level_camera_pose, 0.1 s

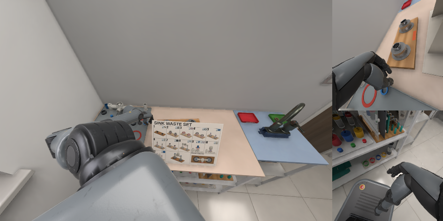R 152 982 -52, -52 85 8, 78 43 46, 96, tips 17 -13 122, 29 106 123, 6 107 125, -18 107 121. L -138 706 547, 1 100 0, -73 1 -69, 12, tips 17 -32 124, 25 -61 124, 6 -61 125, -13 -40 67. Base. Head 54 46. Camera 1619, 0 72 70, 100 0 0
R538746237448585508578543546096t500500500i500500500m500500500r500500500 L465677387501600500427501431012t500500500i500500500m500500500r500500500 B500500500 E500500

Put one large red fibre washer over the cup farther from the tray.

L453679382501600500435501424012t501500500r500500501 E499500
